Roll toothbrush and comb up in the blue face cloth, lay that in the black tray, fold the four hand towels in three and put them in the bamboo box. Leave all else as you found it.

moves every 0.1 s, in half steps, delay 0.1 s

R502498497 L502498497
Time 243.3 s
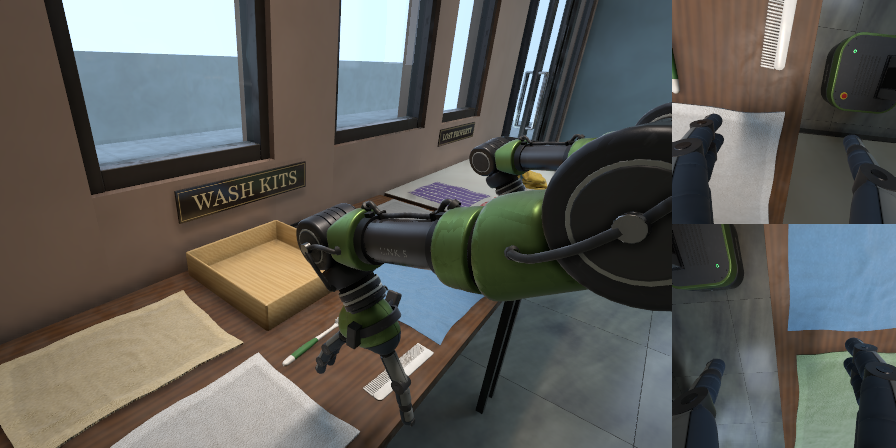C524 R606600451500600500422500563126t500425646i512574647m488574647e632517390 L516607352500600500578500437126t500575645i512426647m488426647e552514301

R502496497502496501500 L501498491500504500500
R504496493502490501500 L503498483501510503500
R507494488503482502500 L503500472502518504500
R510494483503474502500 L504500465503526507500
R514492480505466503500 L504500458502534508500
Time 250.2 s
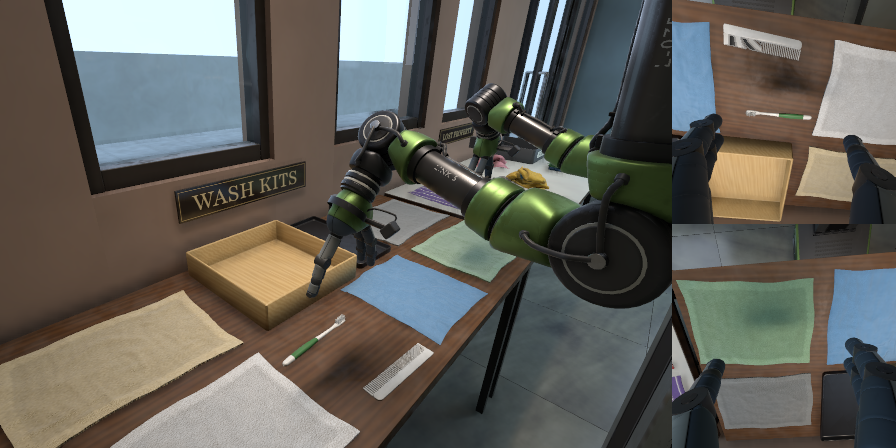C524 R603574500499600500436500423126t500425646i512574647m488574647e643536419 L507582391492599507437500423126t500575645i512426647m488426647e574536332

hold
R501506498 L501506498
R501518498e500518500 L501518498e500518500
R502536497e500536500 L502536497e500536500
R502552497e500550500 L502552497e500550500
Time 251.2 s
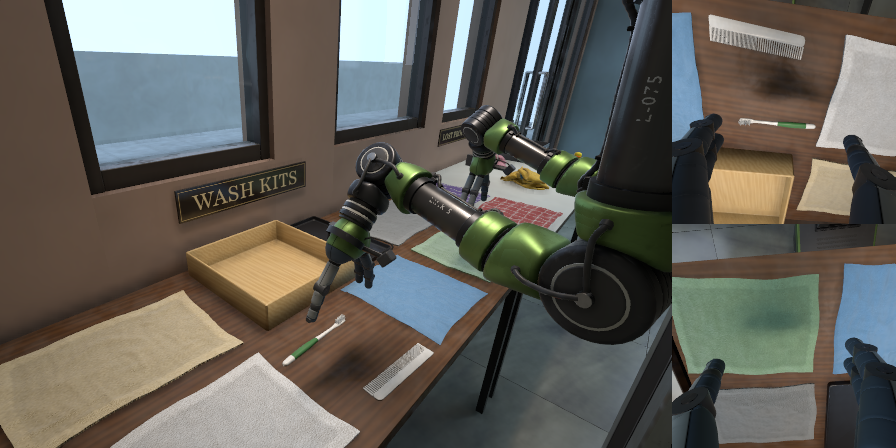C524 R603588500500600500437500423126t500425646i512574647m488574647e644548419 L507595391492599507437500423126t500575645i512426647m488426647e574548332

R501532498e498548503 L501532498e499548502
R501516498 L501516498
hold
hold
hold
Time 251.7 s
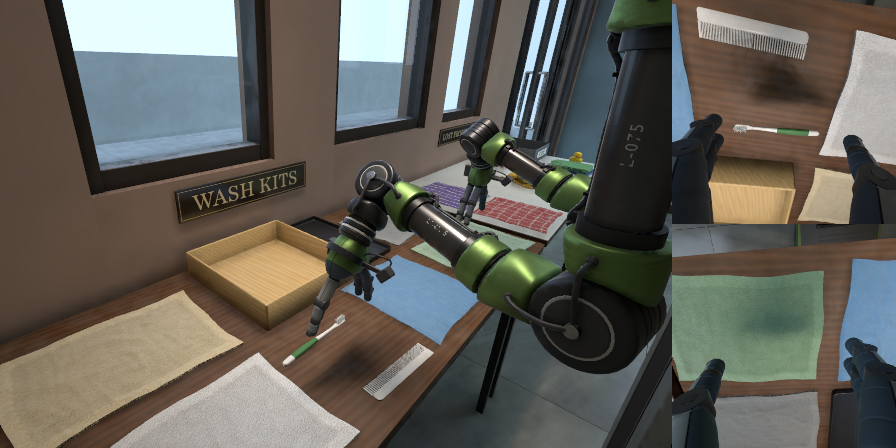C524 R603594500500600500436500423126t500425646i512574647m488574647e643556419 L507601391492599507437500423126t500575645i512426647m488426647e574556332

hold
hold
hold
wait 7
L505500499500506500500t500493500i500507500m500507500
L511502497500512500500t500488500i500512500m500512500
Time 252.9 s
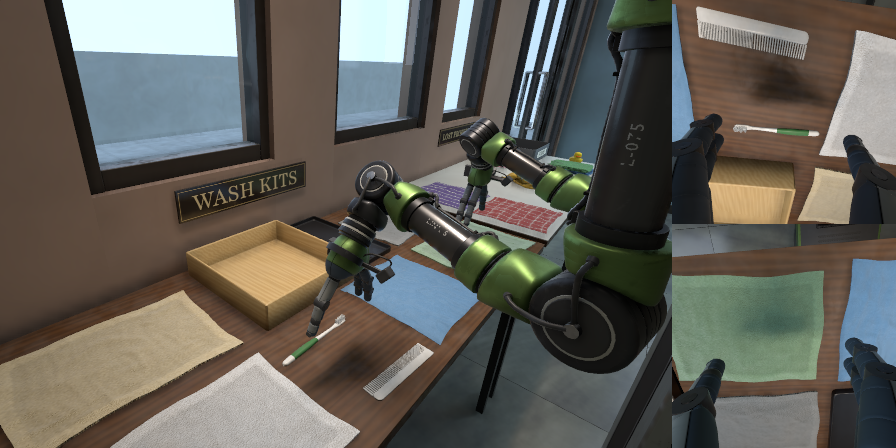C524 R603594500500600500436500423126t500425646i512574647m488574647e643556419 L507602391492599507437500423126t500575645i512426647m488426647e574556332

L516506496498522499500t500488500i500512500m500512500
L522508494497530501500t500489500i500511500m500511500
L524508495497538501500t500489500i500511500m500511500
L526508495497540501500t500489500i500511500m500511500
L528508496497542498500t500489500i500511500m500511500
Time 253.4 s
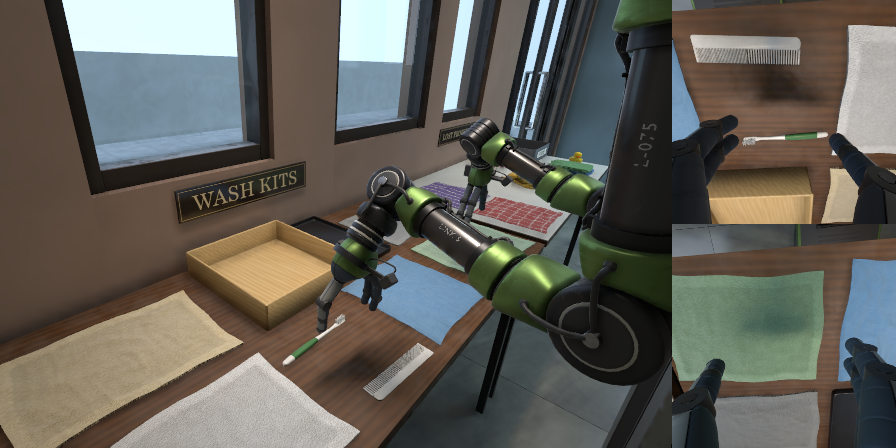C524 R603594500500600500436500423126t500425646i512574647m488574647e643556419 L511603390493600506422499437096t500557646i512444647m488444647e577555328

L528510496497544498500t500489499i500511498m500511498
L528510496497544498500t500489495i500511494m500511494
L529510494497544501500t500489490i500512489m500512489
L529510494497544501500t500489489i500509491m500509491
L529510494497544501500t500493499i500505500m500505500
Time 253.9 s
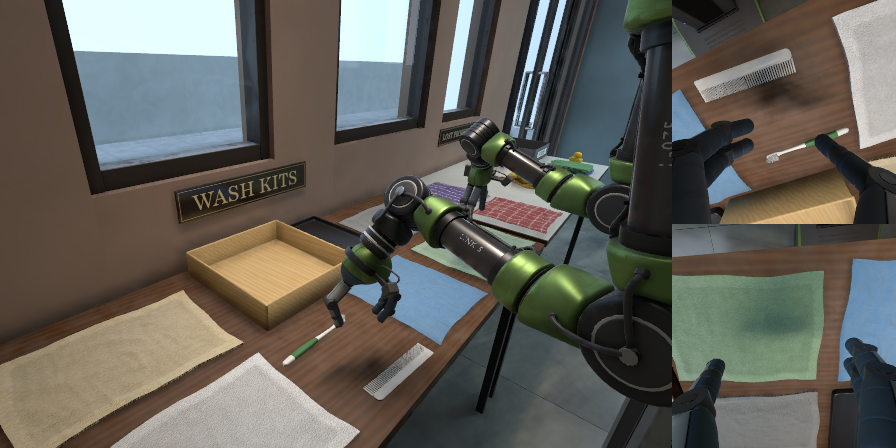C524 R603594500500600500436500423126t500425646i512574647m488574647e643556419 L517606390496600505405498469057t500538638i512464638m488464638e581553319

L529510494497544498500t500499496i500501496m500501496
L530510497497544498500t500497499i500502499m500502499
L529510494497542498500t500488494i500509496m500509496
L528510496498542499500t500498496i500501497m500501497
L529510494498544499500t500494498i500505498m500505498
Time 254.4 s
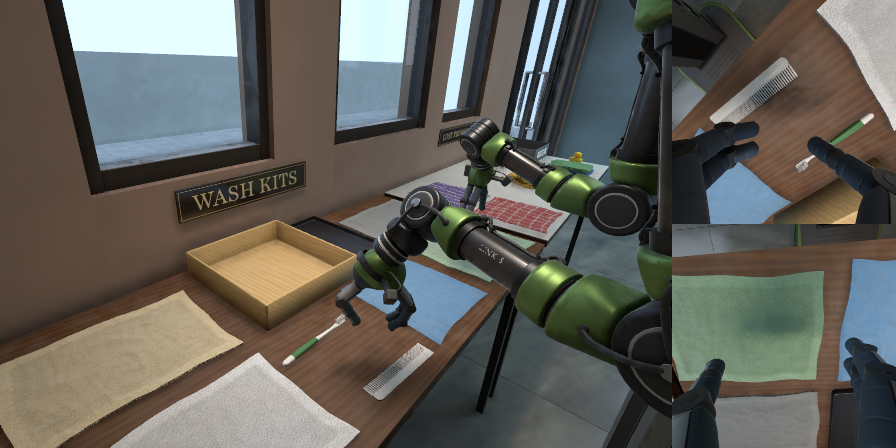C524 R603594500500600500436500423126t500425646i512574647m488574647e643556419 L523608389499600503400499499043t500530634i512469636m488469636e584551313

L530510497498544499500t500505497i500497496m500497496
L531512495496544500500t500498498i500501499m500501499
L529514494496544500500t500504498i500497498m500497498
L527518493498544499500
L527524493498544499500
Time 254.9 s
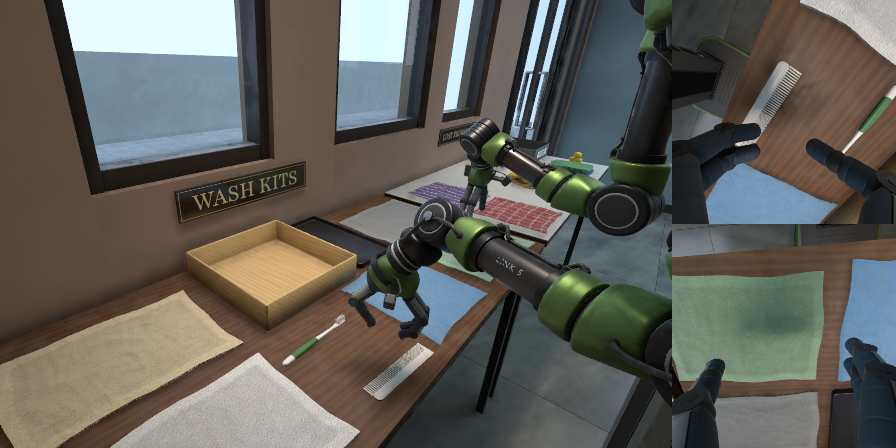C524 R603594500500600500436500423126t500425646i512574647m488574647e643556419 L529611388500600500405500532045t500531630i512469632m488469632e586548306

L527530490500542500500t500502500
L525536489500542500500
L522536490500540500500
L520536491500538500500
L517532491502530501500
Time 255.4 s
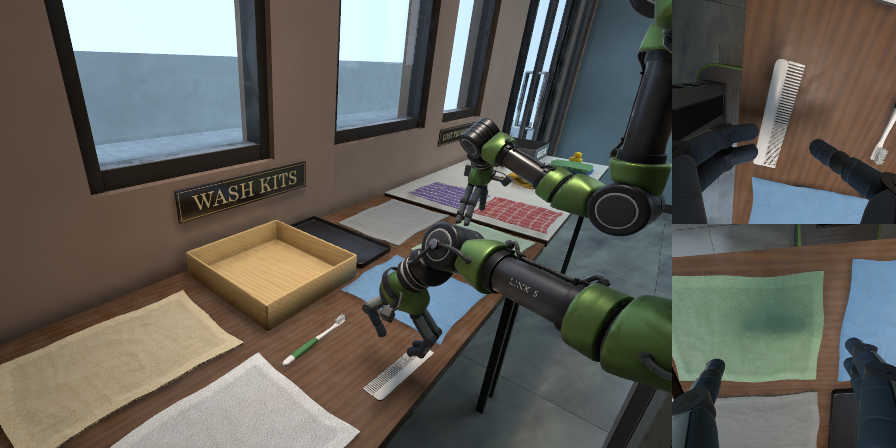C524 R603594500500600500436500423126t500425646i512574647m488574647e643556419 L535618386500600499420500560049t500534630i512467632m488467632e589545302

L514526492503522499500
L510516494
L505506499500506500500
L503500499500502500500
hold
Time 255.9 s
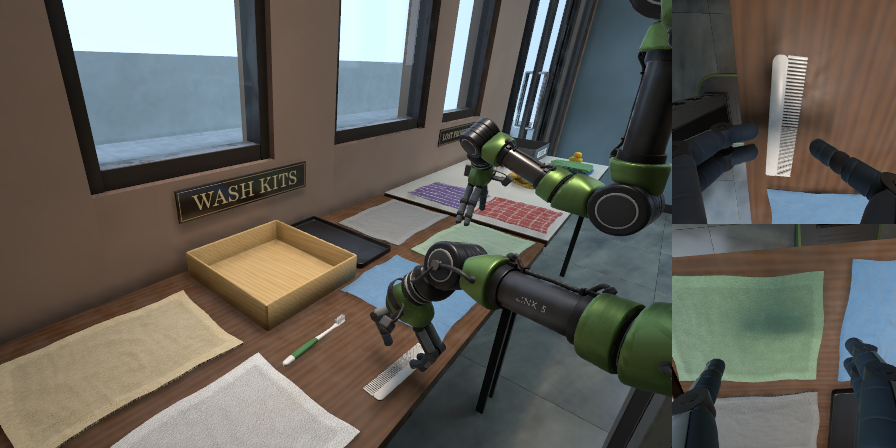C524 R603594500500600500436500423126t500425646i512574647m488574647e643556419 L537622385500600500429500570049t500534630i512467632m488467632e591544300

hold
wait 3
L500502500
hold
hold
hold
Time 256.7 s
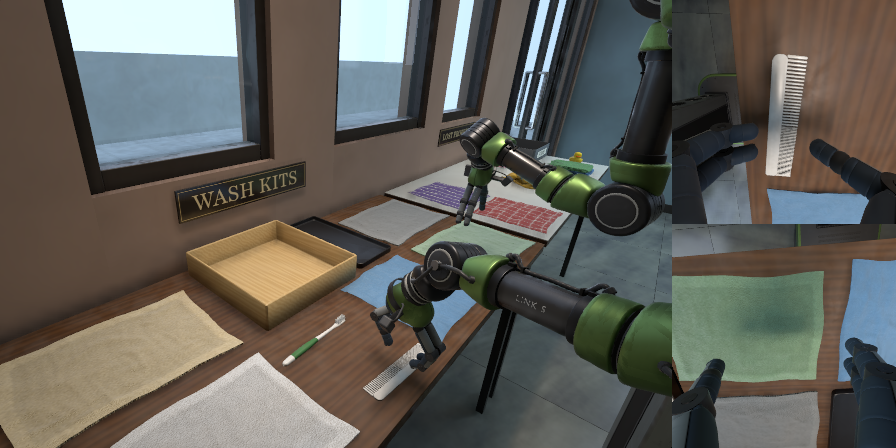C524 R603594500500600500436500423126t500425646i512574647m488574647e643556419 L537622385500600500429500570049t500534630i512467632m488467632e591544300

L500504500
L500510500
L500518500
L502524501
L502528501
L500530500498500499500
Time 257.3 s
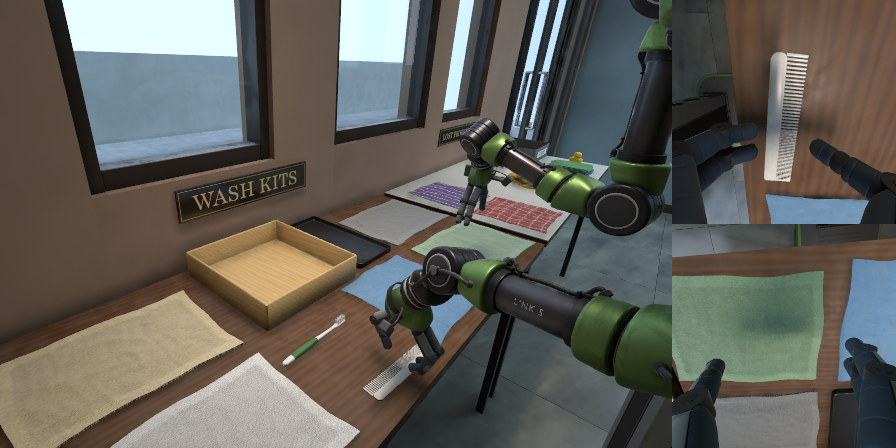C524 R603594500500600500436500423126t500425646i512574647m488574647e643556419 L537625385500600500429500570049t500534630i512467632m488467632e591545301

L500526500
L501520498
hold
hold
L500500500
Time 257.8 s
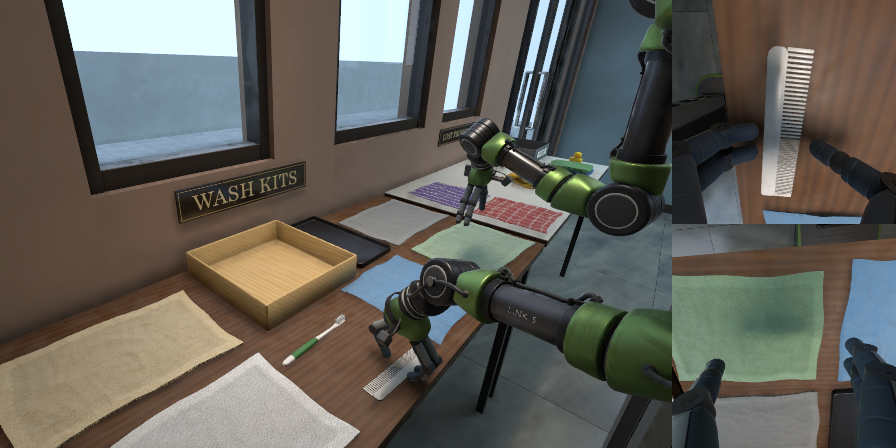C524 R603594500500600500436500423126t500425646i512574647m488574647e643556419 L537630385500600499429501570049t500534630i512467632m488467632e590546303

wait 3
L500502500
hold
hold
L503502499
L503504499
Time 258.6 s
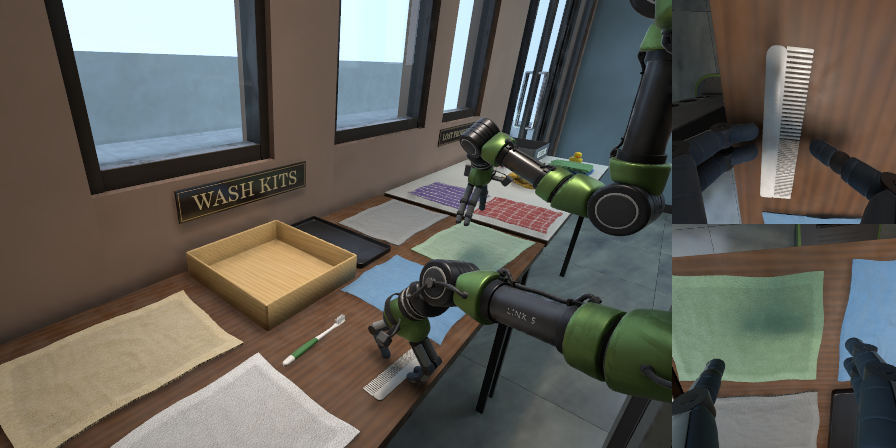C524 R603594500500600500436500423126t500425646i512574647m488574647e643556419 L537631386500600499429501570049t500534630i512467632m488467632e590546303

hold
L500502500
L500502500
hold
L501500498
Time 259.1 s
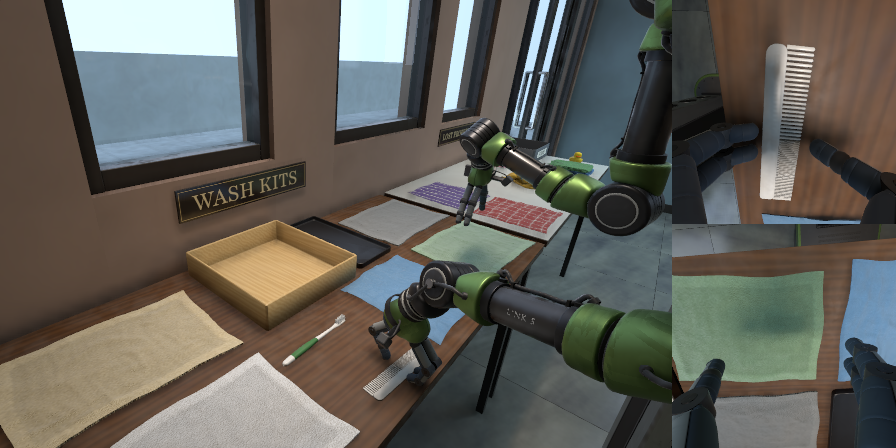C524 R603594500500600500436500423126t500425646i512574647m488574647e643556419 L537631386500600499429501570049t500534630i512467632m488467632e589546303

hold
hold
Lt500495499i500505499m500505499
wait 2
Lt500495500i500505500m500505500
Lt500495500i500505500m500505500
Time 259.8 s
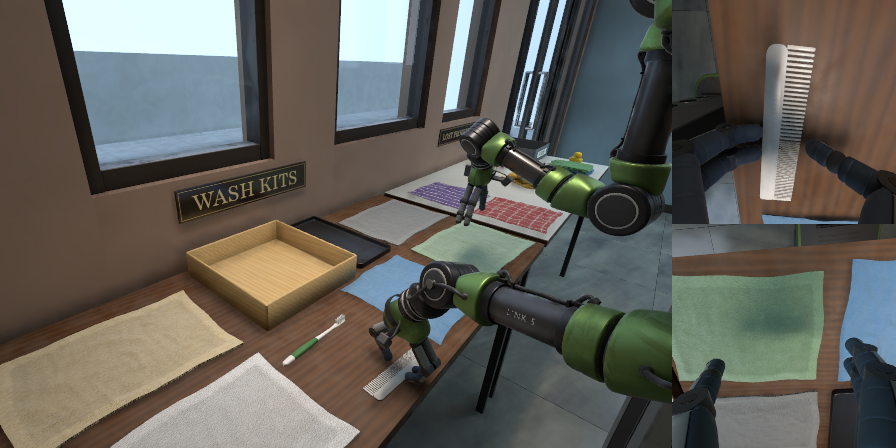C524 R603594500500600500436500423126t500425646i512574647m488574647e643556419 L537631386500600499429501570039t500528629i512472631m488472631e589546303

Lt500495500i500505500m500505500
Lt500495500i500505500m500505500
Lt500495500i500505500m500505500
Lt500495500i500505500m500505500
Lt500495500i500505500m500505500
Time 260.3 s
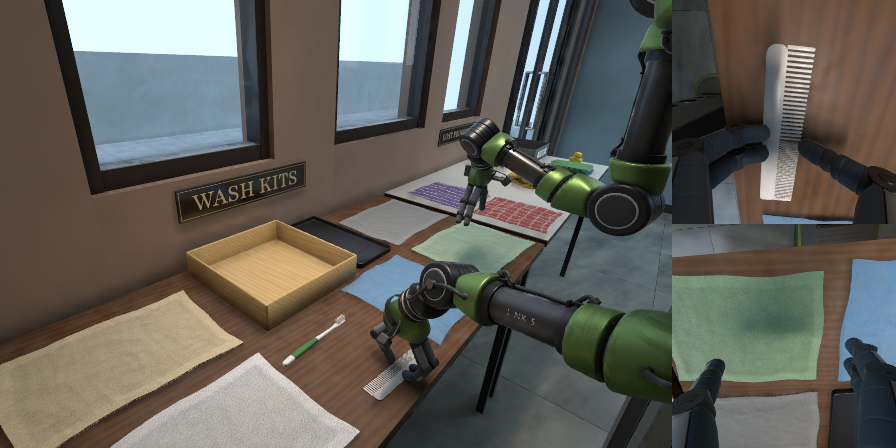C524 R603594500500600500436500423126t500425646i512574647m488574647e643556419 L537631386500600499429501570025t500521629i512479631m488479631e589546303

Lt500495500i500505500m500505500
Lt500495500i500505500m500505500
Lt500495500i500505500m500505500
Lt500495500i500505500m500505500
Lt500495500i500505500m500505500
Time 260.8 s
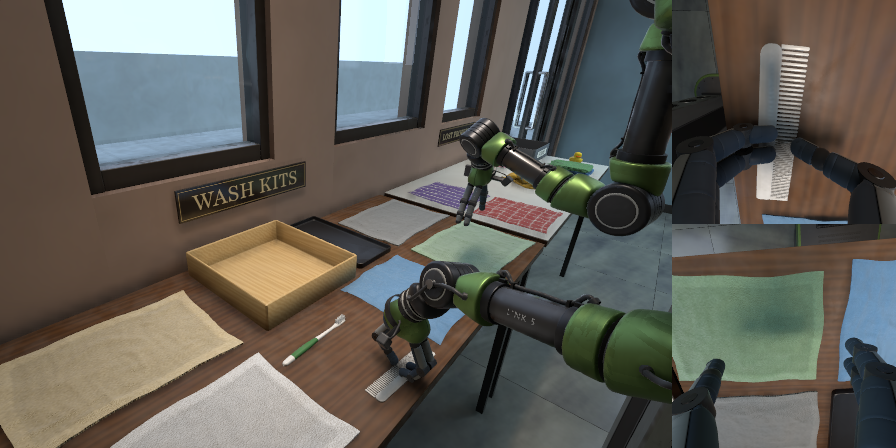C524 R603594500500600500436500423126t500425646i512574647m488574647e643556419 L537631386500600499429501570011t500514629i512486631m488486631e589546303

Lt500495500i500505500m500505500
Lt500495500i500505500m500505500
Lt500495500i500505500m500505500
L501502498t500498500i500503500m500503500
Lt500498499i500502499m500502499
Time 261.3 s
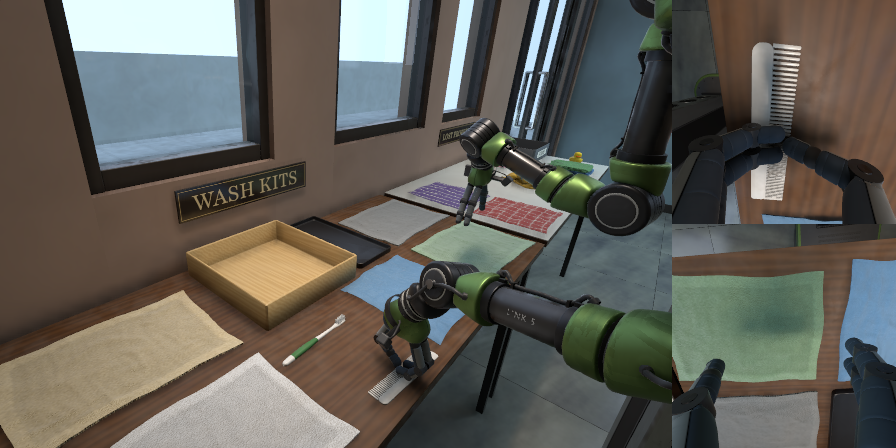C524 R603594500500600500436500423126t500425646i512574647m488574647e643556419 L537631386500600499429501570000t500507629i512493631m488493631e589546303

L501504498t500497498i500503498m500503498
Lt500497498
Li500502499m500502499
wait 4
L500502500
hold
hold
hold
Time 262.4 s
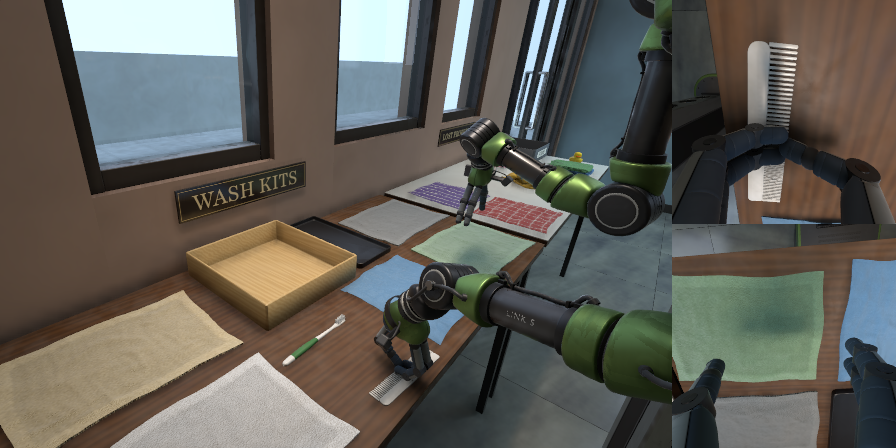C524 R603594500500600500436500423126t500425646i512574647m488574647e643556419 L537632386500600499429501570000t500504627i512495630m488495630e589546303

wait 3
L501494498
L501488498
L500484500
L500484500
L500488500
hold
